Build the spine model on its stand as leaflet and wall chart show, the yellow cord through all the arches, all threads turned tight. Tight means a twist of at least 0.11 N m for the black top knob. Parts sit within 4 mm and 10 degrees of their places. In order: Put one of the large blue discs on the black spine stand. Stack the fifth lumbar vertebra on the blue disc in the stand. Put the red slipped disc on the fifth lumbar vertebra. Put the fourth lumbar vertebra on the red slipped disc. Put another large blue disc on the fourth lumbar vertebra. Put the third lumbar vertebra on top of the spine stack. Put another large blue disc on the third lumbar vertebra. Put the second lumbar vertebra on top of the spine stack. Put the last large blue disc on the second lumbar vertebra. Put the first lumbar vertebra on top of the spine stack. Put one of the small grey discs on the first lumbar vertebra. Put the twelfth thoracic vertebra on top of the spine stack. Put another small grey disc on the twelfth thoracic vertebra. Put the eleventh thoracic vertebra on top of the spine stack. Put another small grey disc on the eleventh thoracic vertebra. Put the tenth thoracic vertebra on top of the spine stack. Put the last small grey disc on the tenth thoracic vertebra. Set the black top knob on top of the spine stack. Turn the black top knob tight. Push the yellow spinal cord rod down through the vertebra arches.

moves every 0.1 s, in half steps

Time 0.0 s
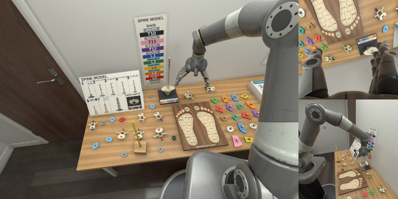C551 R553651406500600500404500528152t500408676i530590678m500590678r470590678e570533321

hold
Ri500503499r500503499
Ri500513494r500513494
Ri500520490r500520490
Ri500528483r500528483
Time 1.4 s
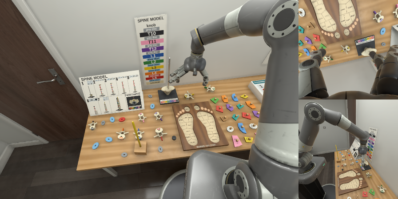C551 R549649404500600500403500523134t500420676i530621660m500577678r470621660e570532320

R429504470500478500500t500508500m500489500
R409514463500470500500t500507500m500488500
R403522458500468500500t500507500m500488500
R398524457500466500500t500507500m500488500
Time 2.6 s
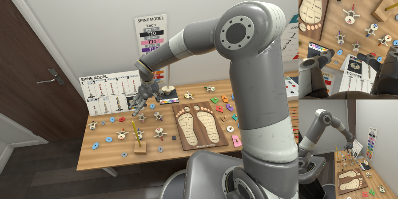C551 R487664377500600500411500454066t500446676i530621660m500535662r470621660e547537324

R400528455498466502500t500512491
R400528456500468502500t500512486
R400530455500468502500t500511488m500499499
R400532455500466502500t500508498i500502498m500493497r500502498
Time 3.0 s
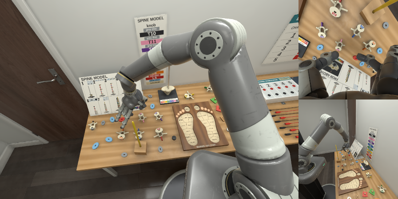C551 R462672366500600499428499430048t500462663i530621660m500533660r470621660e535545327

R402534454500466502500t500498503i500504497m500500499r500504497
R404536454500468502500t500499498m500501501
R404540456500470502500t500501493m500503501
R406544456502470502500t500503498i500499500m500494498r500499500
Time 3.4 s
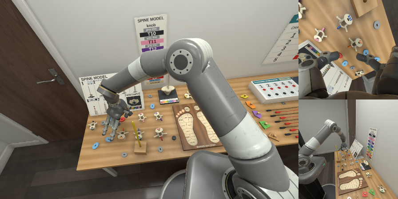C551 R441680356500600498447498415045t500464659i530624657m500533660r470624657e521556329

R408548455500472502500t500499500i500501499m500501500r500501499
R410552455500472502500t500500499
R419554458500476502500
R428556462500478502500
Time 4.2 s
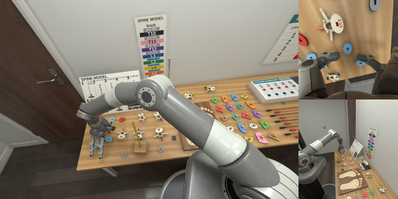C551 R414701343501600498473498404046t500464658i530625657m500533660r470625657e497582324

R496514501
R500506500500500502500
hold
hold
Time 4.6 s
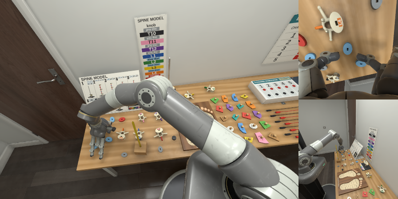C551 R414703343500600498473498404046t500464658i530625657m500533660r470625657e497583325

hold
R500502500
R500514500
R502528500500498500500
R500540500
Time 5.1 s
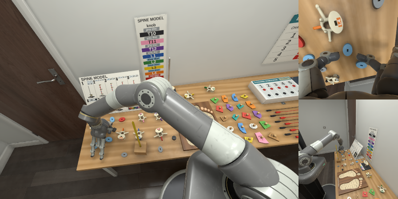C551 R414706343500600498474498403046t500464658i530625657m500533660r470625657e496585325

R500544500
R500536500
R500520500
R500508500
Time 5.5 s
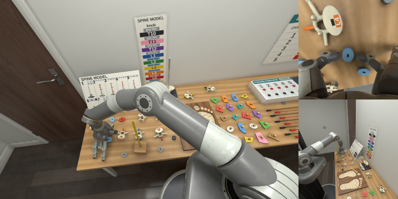C551 R414713343500600498474498403046t500464658i530625657m500533660r470625657e494590325

hold
hold
hold
Rt500507499m500492500
Rt500510499m500488500
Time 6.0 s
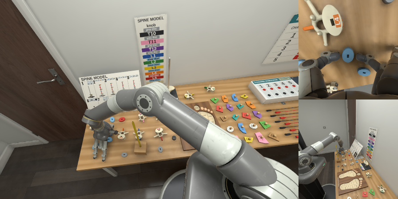C551 R414714343500600498474498403040t500467658i530625657m500530660r470625657e494590325

Rt500511500m500488500
Rt500511500m500495500
Rt500498500i500499501m500499499r500499501
Rt500499498i500495504m500495497r500495504
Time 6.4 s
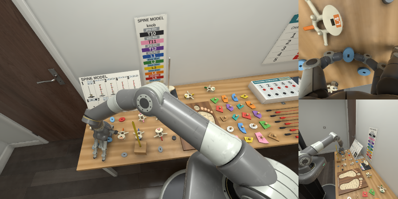C551 R414714343500600498474498403030t500473659i530625657m500526661r470625657e494590325

Ri500493506m500493496r500493506
Rt500502498i500493506m500492497r500493506
R502498500t500503499i500492506m500494499r500492506
R500496500t500504499i500492506m500495499r500492506
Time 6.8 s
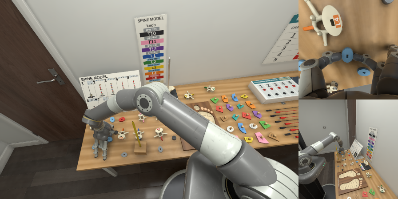C551 R414714343500600498474498403029t500470658i530616664m500523660r470616664e494590325

R500494500i500492506r500492506
R500492500i500492505r500492505
R502486502500502500500i500492505r500492505
R504478501500506500500i500492505r500492505
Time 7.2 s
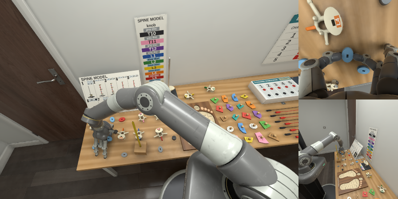C551 R414711343499600498473498404029t500471658i530606670m500523660r470606670e495589325

R511464508500518500500i500492504r500492504
R521450517500538500500
R532440527500558500500
R542436536500576498500i500497501r500497501
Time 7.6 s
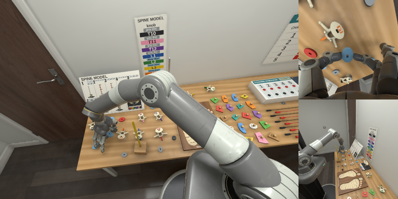C551 R419700347499600499442498419029t500471658i530599674m500523660r470599674e499579326

R549436541500586498500
R551438543500590500500
R551442543500590500500
R551444543498590498500
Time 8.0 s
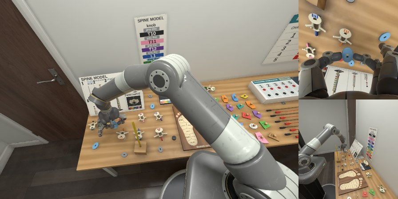C551 R430687357498600500403498474029t500471658i530597675m500523660r470597675e507565325

R551444545498590498500
R551444545500590498500
R553444544500588500500
R554444546500588500500
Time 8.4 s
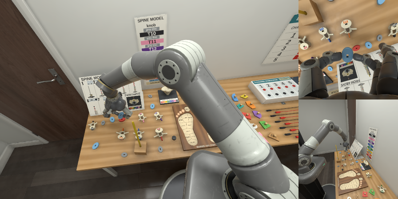C551 R442674367498600501409497542029t500471658i530597675m500523660r470597675e514554322

R556444548498590498500
R554444546498590498500
R554444546500588500500
R556444546500588500500
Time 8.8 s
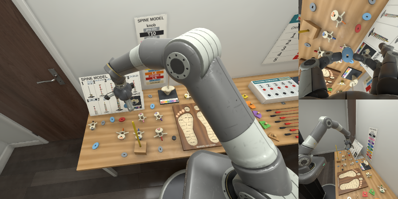C551 R454662377498600502457498590029t500471658i530597675m500523660r470597675e519547318

R556446548500590498500
R556448548500590498500
R556448546500588498500
R558446546500588500500
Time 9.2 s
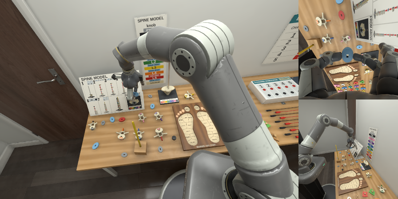C551 R466650388500600502525499597029t500471658i530597675m500523660r470597675e522542316

R558448546500590500500
R556450546500590498500
R556450546500588498500
R555450544500588500500
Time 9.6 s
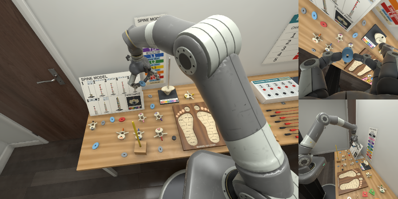C551 R477640397501600501576499566029t500471658i530597675m500523660r470597675e524541315

R557450544500590500500
R557452544500590498500
R555454544500588498500
R553452544500588500500
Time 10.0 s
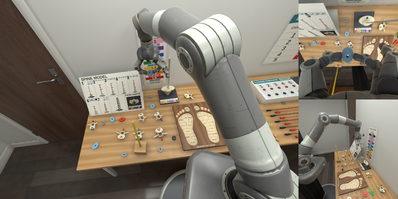C551 R491628408501600500600499494029t500471658i530597675m500523660r470597675e525541317

R556452546500590500500
R555452544500590498500
R553452544500588498500
R553452544500588500500
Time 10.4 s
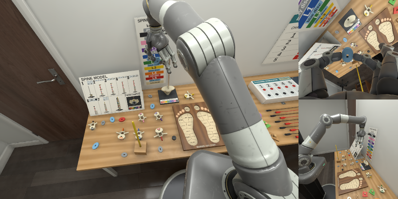C551 R501619416501600499578498438029t500471658i530597675m500523660r470597675e526545322

R556454546500586500500
R555458544500580500500
R546464539500568500500
R539470532500554500500
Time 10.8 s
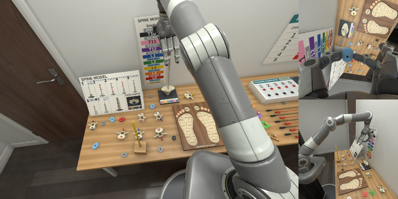C551 R513609426500600498528498404029t500471658i530597675m500523660r470597675e529551330

R532480525502538498500
R523490519500520500500
R512494510500508500500
R507500505
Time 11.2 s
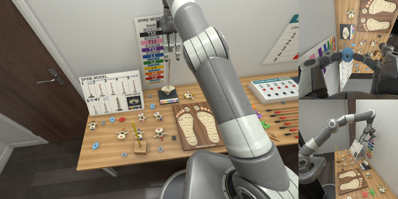C551 R518606430500600498509498400029t500471658i530597675m500523660r470597675e532555335

hold
hold
R500498500
hold
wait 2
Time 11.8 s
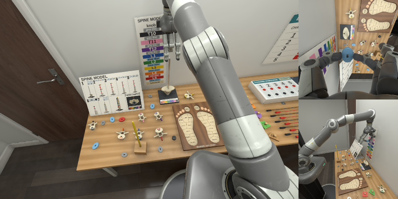C551 R518606430501600498509498400029t500471658i530597675m500523660r470597675e532555335

R504512501500500502500
R506526501503502504500
R506542499503502506500
R506552499503500504500
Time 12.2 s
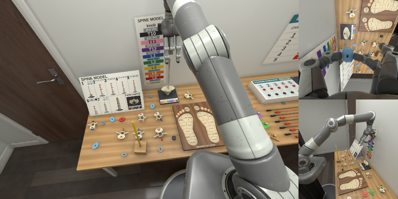C551 R519612430498600499508499400029t500471658i530597675m500523660r470597675e531553333

R506550501502500502500
R502540502
R500526500
R500516498
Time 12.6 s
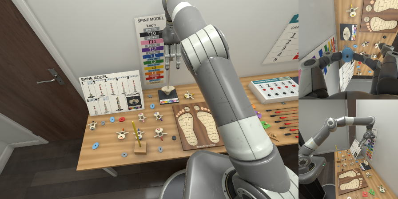C551 R519621430497600500508500400029t500471658i530597675m500523660r470597675e530553332

R502506500
hold
hold
hold
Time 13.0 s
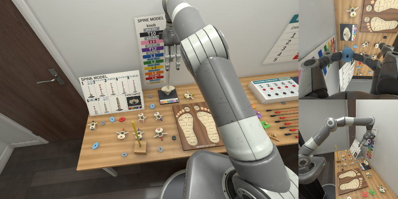C551 R520622430497600500508501400029t500471658i530597675m500523660r470597675e530553332

R500510500500500502500
R500522500501500504500
R500532500500500512500
R502538500497500523500
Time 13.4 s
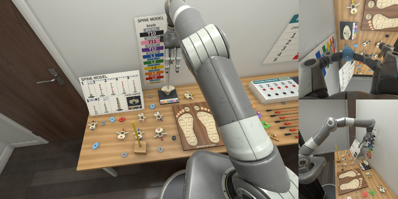C551 R519627430491600500508501400028t500472657i530597675m500523660r470597675e530552332

R504544499497500535500i500501500r500501500
R502554500496500543500t500503500i500502500r500502500
R500552498495500545500i500501500m500495499r500501500
R500550498497498545500
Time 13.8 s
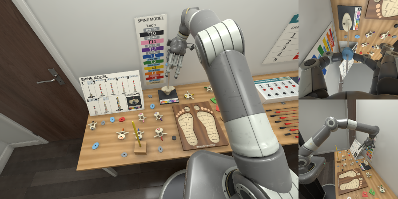C551 R519636430461592498508501400028t500472657i530599675m500523660r470599675e540551335

R500550498496498541500
R498548498497500533500
R498552498499500520500
R496562499
